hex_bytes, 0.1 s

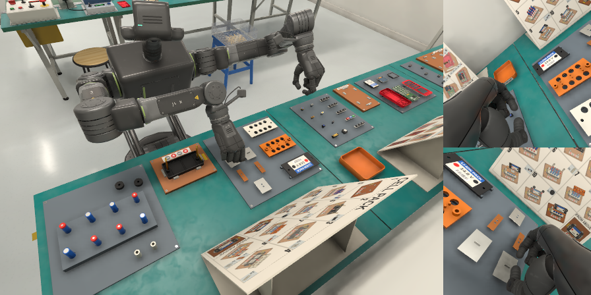R 62 606 493, 0 100 0, 57 0 -82, 5, tips 17 32 107, 18 61 108, 6 44 74, -10 40 66, -21 39 60. L 308 492 711, 0 100 0, -51 0 86, 4, tips 18 -33 107, 18 -61 108, 6 -43 75, -10 -40 66, -21 -39 60. Base. Camera 639, 4 75 66, 100 -5 0

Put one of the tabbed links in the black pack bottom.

8037FF842800800800F28800800800800800800800800800800800800800800800800800800800800800F34800800800800800800800800800800800800800800800800800800
